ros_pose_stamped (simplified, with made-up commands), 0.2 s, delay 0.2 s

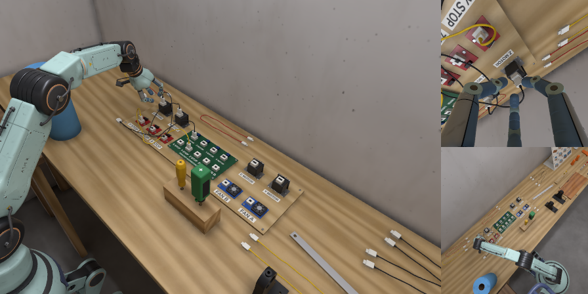R 651 238 977, 43 2 -90, 85 34 41, 29, tips 0 -22 147, 20 11 147, -20 11 147. Base. Camera 61 -661 1679, 55 48 -69, 68 -73 4
pose: {position: {x: 0.6506, y: 0.2380, z: 0.9770}, orientation: {x: 0.557, y: 0.801, z: 0.132, w: 0.175}}
gripper: {position: 0.0290}
thumb: {thumb_x: 0.0000, thumb_y: -0.0221, thumb_z: 0.1468}
index: {index_x: 0.0197, index_y: 0.0114, index_z: 0.1467}
middle: {middle_x: -0.0197, middle_y: 0.0112, middle_z: 0.1467}
base: {forward: 0.0000, left: 0.0000, turn_left: 0.000}

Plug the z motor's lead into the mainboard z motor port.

pose: {position: {x: 0.6334, y: 0.2459, z: 0.9772}, orientation: {x: 0.430, y: 0.881, z: 0.098, w: 0.172}}
gripper: {position: 0.0296}
thumb: {thumb_x: 0.0000, thumb_y: -0.0236, thumb_z: 0.1469}
index: {index_x: 0.0206, index_y: 0.0119, index_z: 0.1467}
middle: {middle_x: -0.0207, middle_y: 0.0117, middle_z: 0.1467}
base: {forward: 0.0001, left: 0.0000, turn_left: 0.000}
